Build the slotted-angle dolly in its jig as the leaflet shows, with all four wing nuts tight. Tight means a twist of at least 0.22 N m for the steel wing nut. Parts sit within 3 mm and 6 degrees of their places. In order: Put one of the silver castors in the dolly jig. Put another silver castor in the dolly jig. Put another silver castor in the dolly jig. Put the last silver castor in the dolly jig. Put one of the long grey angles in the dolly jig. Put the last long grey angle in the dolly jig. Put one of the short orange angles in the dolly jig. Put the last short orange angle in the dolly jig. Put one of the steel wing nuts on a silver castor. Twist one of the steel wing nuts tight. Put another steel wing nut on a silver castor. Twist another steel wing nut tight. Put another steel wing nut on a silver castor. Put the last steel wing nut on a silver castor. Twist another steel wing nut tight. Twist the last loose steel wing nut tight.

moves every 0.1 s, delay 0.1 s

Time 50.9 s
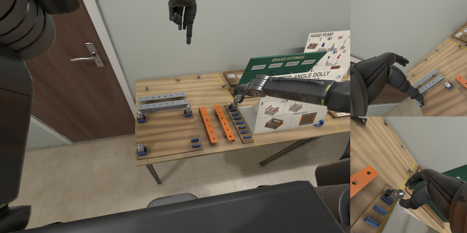C554 R584632375517599503484500599037t513515604i520564606m505564605r492534556l482533550e609551292 L506543360500600500515500401081t513511603i520411604m505410605r491467555l482467550e447509294 E491554

R498526499t500508500i500494500m500491500
R498521499t500510500m500492500
R499513498t500504500i500494500
Rt500499500i500499500m500499500
R499502498500500500500t501505498i500496499m500496498r500500499
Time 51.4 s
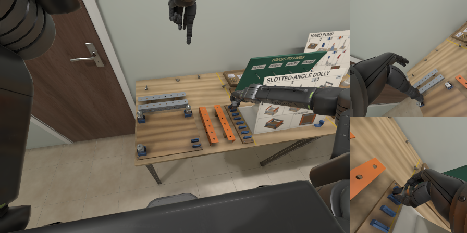C555 R584643375517598503485500599025t512521605i520558606m505558606r492534556l482533550e606556294 L506543360500600500515500401081t513511603i520411604m505410605r491467555l482467550e447508294 E491554

Rt501513496i499494498m500493497r500500497l500500498
Rt502518495i499492498m500491497
Rl501500498
R500492499m499491497r500500498l501500498
R499481499i499492498r500500498
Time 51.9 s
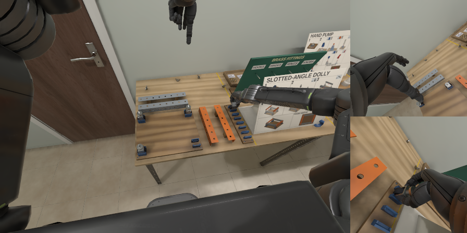C555 R584643375517598503485500599022t513522604i519557605m506557605r492534553l482533548e606556294 L506543360500600500515500401081t513511603i520411604m505410605r491467555l482467550e447509294 E491554

R499466499r500500498l500500498
R498454497r500500498l500500498
R492451491e512480487
R480457481r500500498l500500498e512483486
R467469469e510489488
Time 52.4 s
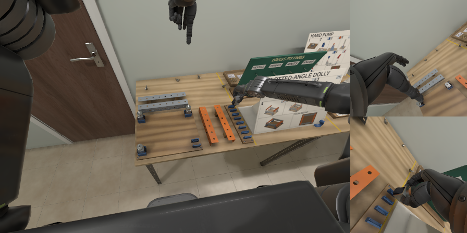C555 R584630374517598503485500599022t513522604i519557605m505556605r492534550l482533545e610551290 L506543360500600500515500401081t513511603i520411604m505410605r491467555l482467550e447508293 E491554

R457484459e507495491
R451494453t501516496r500501499l500501499
R447500451
R447501450
R446502450
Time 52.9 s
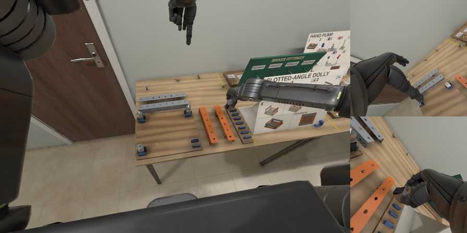C554 R567623359518598503485500599022t513522604i519557605m505556605r492534548l482534543e613549286 L506544360500600500515500401081t513511603i520411604m505410605r491467555l482467550e447509294 E491554

R446502449t500516495i500492498r499501499l500501499e488504517
R446502449e482504523
R447502449
R447502449
R448503452e463506537
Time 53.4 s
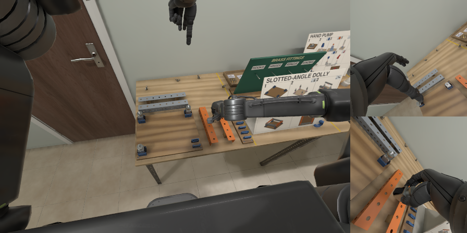C554 R545625338518598503485499599022t512522604i520556605m505556605r491535547l482535543e608551293 L506544360500600500515500401081t513511603i520411604m505410605r491467555l482467550e447509294 E491554

R451505455499499501500e447485547
R461512463e436474547 Le502502500
R472521473500500500500e437479539
R483528482e451494527
R491529490e469507515
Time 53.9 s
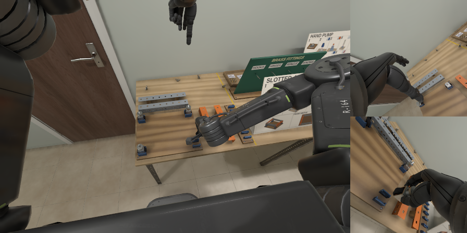C555 R526628321517599503484499599022t512522604i520556605m505556605r491535547l482535542e587547310 L506544360500600500515500401081t513511603i520411604m505410605r491467555l482467550e447509294 E491554

R496523495
hold
hold
R499500498
hold
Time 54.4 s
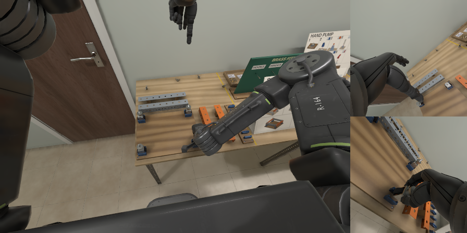C555 R524637318517599503485500599022t512522604i520556605m505556605r491535547l482535542e578550314 L507543360500600500515500401081t513511603i520411604m505410605r491467555l482467550e447508293 E491554

hold
hold
hold
R499502500500500499500
R498505500
R498508500
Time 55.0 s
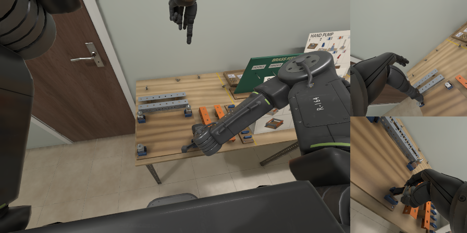C555 R524637319517598503485500599022t512522604i520556605m505556605r491535547l482535542e578550315 L507543360500600500515500401081t513511603i520411604m505410605r491467555l482467550e447508294 E491554

R498508499500499500500
R499509499
R500509499
R500509499500500500500
R499509499
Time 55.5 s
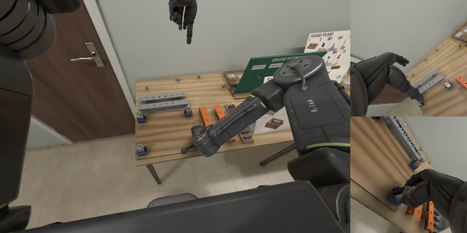C555 R524641319517598503484500599022t512522604i520556605m505556605r491535547l482535542e577553315 L507543360500600500515500401081t513511603i520411604m505410605r491467555l482467550e447508294 E491554

R499506499t502516495r500501499
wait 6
Rt501508498i499496499m500496499
Rt500501500i500499500m500499500
Rt500499500i500501500m500501500
Rt500499500i500502500m500502500
Rt500498500i500503500m500503500
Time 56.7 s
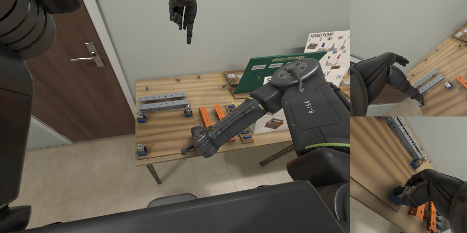C554 R524643319517598503484500599025t513520604i520557605m505557605r491536547l482535542e577555315 L507543360500600500515500401081t513511603i520411604m505410605r491467555l482467550e447508294 E491554

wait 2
Ri500501500m500501500r500499502l500499502
R499493498t500496500i500505500m500505500r500499503l500499503
R499482498r500498506l501498505e503486500
R499469499l500500503e505477499
R499459500l500500502e508469497
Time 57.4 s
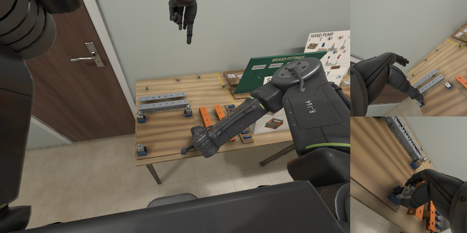C555 R524641319517598503484500599035t512516604i520563605m505563605r491535550l482534545e577553315 L507543360500600500515500401081t513511603i520411604m505410605r491467555l482467550e447508293 E491554

R494458507500500500500t500495500i500504500m500504500r500500502l500500501e505468497
R485463517500500501500t500493500i500506500m500506500r500500502l500500501e499472499
R474475530499500502500l500500501e489479503
R465486541499500504500r500500502l500500501e480489506
R459495549499500505500l501500501e474497508
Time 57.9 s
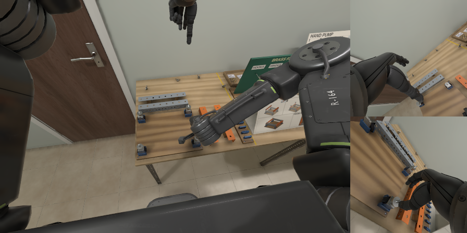C554 R520627324516599502484500599048t512509604i520570606m505569605r491534554l481534548e578542315 L507543360500600500515500401081t513511603i520411604m505410605r491467555l482467550e447509294 E491554

R456499553500500505500e472502509
R455500553500500506500l501500501e469504509
R455499553500500506500e466506509
R455499553500500506500e465508508
R456500553501500506500l500499501e462511507
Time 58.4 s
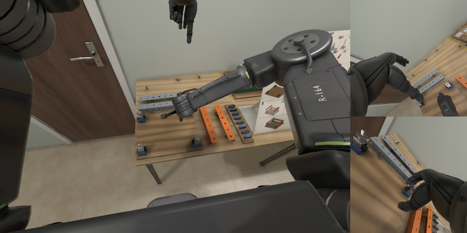C555 R502625345509600500484501599050t512508604i520570605m505570605r491534556l482534549e566541318 L507543360500600500515500401081t513511603i520411604m505410605r491467555l482467550e447508293 E491554

R457502552501500506500
R460503550501500506500
R466508545502500506500
R475516537504500504500e475535499
R485525528507500503500e480539498
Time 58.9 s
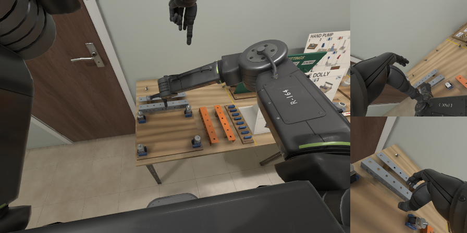C555 R485627368502600500484501599050t512508604i520570605m505570605r491534556l482533550e551547320 L507544360500600500515500401081t513511603i520411604m505410605r491467555l482467550e447508293 E491554

R493533521508500502500
R499535515509500502500e492538494
R502532510508500501500e494535494
R503524506506500501500
R502514503
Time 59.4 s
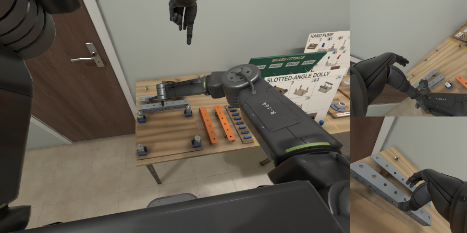C555 R481639378499600509484491598050t512508604i520571605m505570605r491534556l482533550e545562319 L507543360500600500515500401081t513511603i520411604m505410605r491467555l482467550e447508293 E491554

R501506500
hold
R500500498501500500500
hold
hold
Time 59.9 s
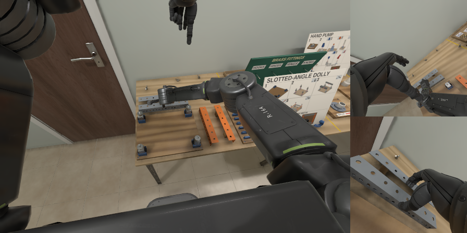C555 R481642379498599512484488598050t512508604i520571605m505570605r491534556l482533550e545566318 L507543360500600500515500401081t513511603i520411604m505410605r491467555l482467550e447508293 E491554

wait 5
R501499499
hold
hold
hold
R501505499
R501510499
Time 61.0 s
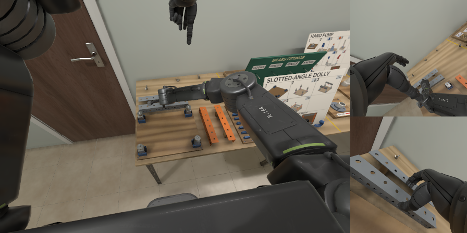C555 R481642379498599512484488598050t512508604i520571605m505570605r491534556l482533550e545566318 L507543360500600500515500401081t513511603i520411604m505410605r491467555l482467550e447508293 E491554

R501512498
R500510498t500503500i500497500m500497500
R500507499t500505500i500498500m500498500
R500505499t501510500i500496500m500496499r500500498l500501498
Rt500501500i500499500m500499500r501500500l501500500
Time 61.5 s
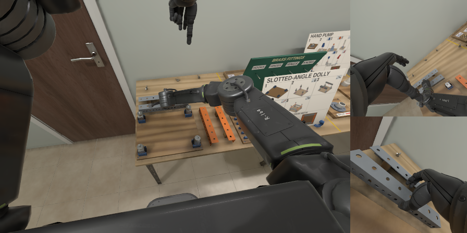C555 R482647379498599512484488598046t512510604i520569605m505569605r491534556l482533550e544569317 L507543360500600500515500401081t513511603i520411604m505410605r491467555l482467550e447508293 E491554

Rr501500500
Rr500500501l500500501
Rt500506500i500494500m500495500
Rt500512500i500488500m500489500
Ri500488500m500488500
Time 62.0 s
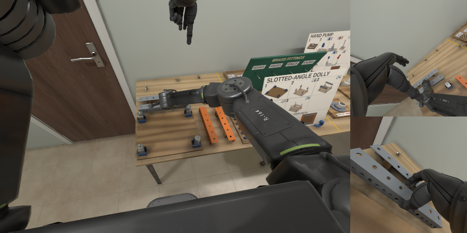C555 R482648379498599512484488598042t512512604i520567606m505567605r492534555l482533550e544569317 L507543360500600500515500401081t513511603i520411604m505410605r491467555l482467550e447508293 E491554

Rt500501500i500499500m500499500
Rt501505499i499499499m500500499r500500499l500500499
Rt501510498i499497499m500498498r500500497l501500498
Rt501512497i499495498
Rt501513497i499492498m500493498l501500498
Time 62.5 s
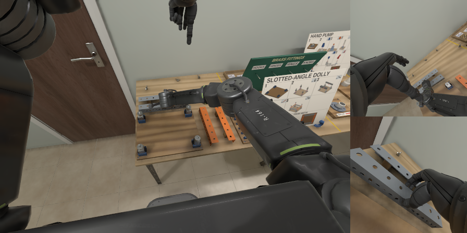C555 R482648379498599512484488598033t513517605i520562606m505562605r492534554l482533549e544569317 L507543360500600500515500401081t513511603i520411604m505410605r491467555l482467550e447508293 E491554

Rr500500498l500500498
Rr500500498
Rr500500498l500500498
Ri500493499r500500498
Rt501516497i500492499m500493498r500500498l501501498
R500498499t502524494i499488498m499489497r500500498
R500497498t502526492i498487497m499488496r500501498l500501498
R500494496t502526492i498486497
R501492495t502526492m500488496
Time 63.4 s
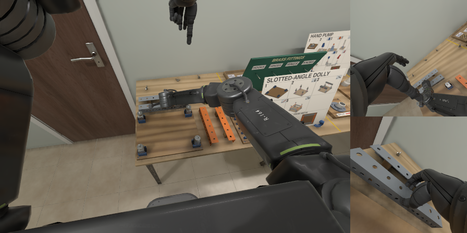C555 R482647379498599512484488598031t513517604i520561606m505561605r492534549l482534544e544569317 L507543360500600500515500401081t513511603i520411604m505410605r491467555l482467550e447508293 E491554

R501492495r500501499l500501499
hold
R500496497
hold
hold
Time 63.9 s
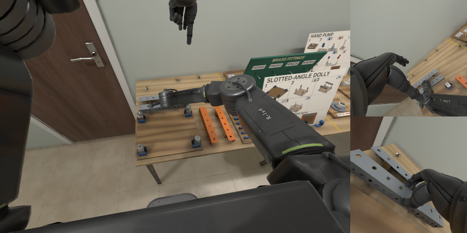C555 R482646378498599512484488598031t512517605i520560606m505561605r492535548l482535543e545568317 L507543360500600500515500401081t513511603i520411604m505410605r491467555l482467550e447508293 E491554

hold
R500498499
hold
hold
hold
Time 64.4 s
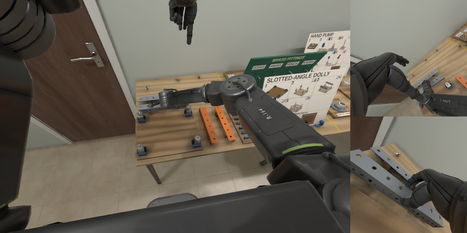C555 R482645378498599512484488598031t512517605i520560606m505561605r492535548l482535543e545568317 L507543360500600500515500401081t513511603i520411604m505410605r491467555l482467550e447508293 E491554

R500488498
R500477498
R500465499e505478506
R499460499e507473505
R500457499e507473505
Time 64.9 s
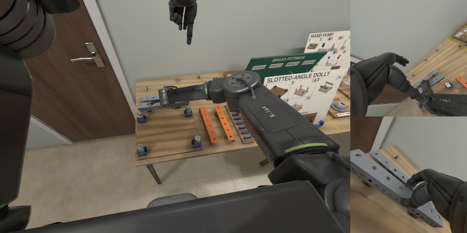C555 R482640377498599512484487598031t512517605i520560606m505561605r492535548l482535543e547564318 L507543360500600500515500401081t513511603i520411604m505410605r491467555l482467550e447508293 E491554

R500456497e508473504
R501457492
R502461484
R505472470
R507483456499500499500
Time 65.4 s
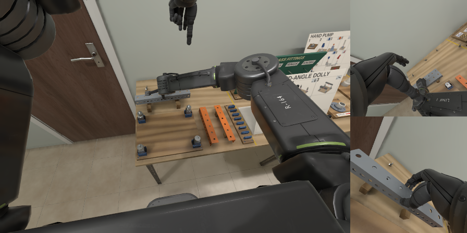C555 R482623376498599513484487598031t512517605i520560606m505561605r492535547l482535543e552553320 L507544360500600500515500401081t513511603i520411604m505410605r491467555l482467550e447508293 E491554

R508492445e518490499
R509498438498500500500e516493499
R510500436
R510501434e507494498
R509500434498500499500e498482500
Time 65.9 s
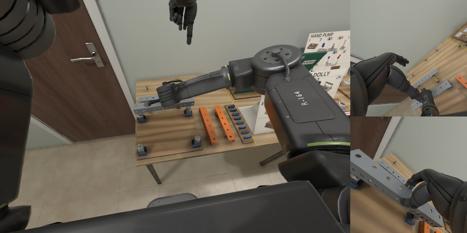C555 R486619354498599512484488598031t512517605i520560606m505561605r492535547l482535543e560548319 L507543360500600500515500401081t513511603i520411604m505410605r491467555l482467550e447508293 E491554

R509500434e484471500
R509501435e476466500
R510502437498501499500t504527491r499501499e467465498
R510502443e468472498
R509505451e469483498
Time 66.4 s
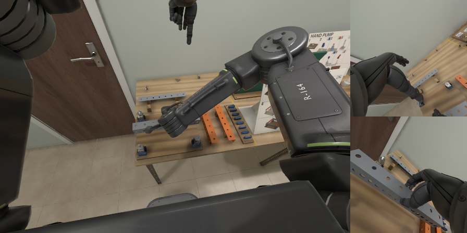C555 R490620327498599511484489598031t512517605i520560606m505561605r492535547l482535543e555538319 L507543360500600500515500401081t513511603i520411604m505410605r491467555l482467550e447508293 E491554

R507512462e472496499
R504520473e471504499
R502524485e478510500
R500522493e485514500
R500514497e495510501
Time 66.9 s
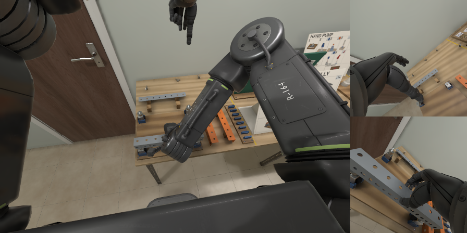C555 R492626313498600510485490598031t513518604i520561606m505561605r491536547l482535543e543536319 L507544360500600500515500401081t513511603i520411604m505410605r491467555l482467550e447509294 E491554

Rt501526491e498505500
hold
R500499498
hold
hold
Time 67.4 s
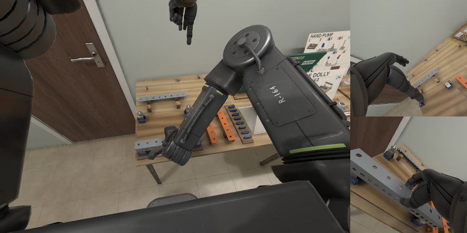C555 R492630312498600509485490598031t512518604i520560606m505561605r491536547l482535543e541539319 L507544360500600500515500401081t513511603i520411604m505410605r491467555l482467550e447508294 E491554

hold
R499501500
R499503501
R499505501
R499505501500499500500
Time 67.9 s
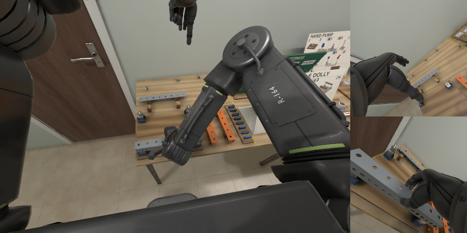C555 R492631312498600509485491598031t512518604i520560606m505561605r491536547l482535543e541540319 L507544360500600500515500401081t513511603i520411604m505410605r491467555l482467550e447508294 E491554

hold
hold
R500499499
hold
hold
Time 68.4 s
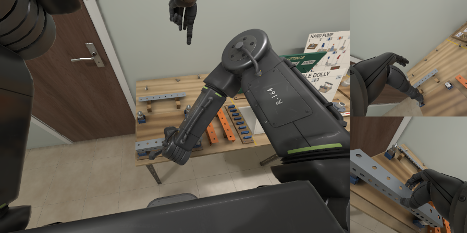C555 R492632313498600509484491598031t512518604i520560606m505561605r491536547l482535543e541541319 L507544360500600500515500401081t513511603i520411604m505410605r491467555l482467550e447508294 E491554

hold
hold
R500499499500500501500
hold
R500501499500501501500
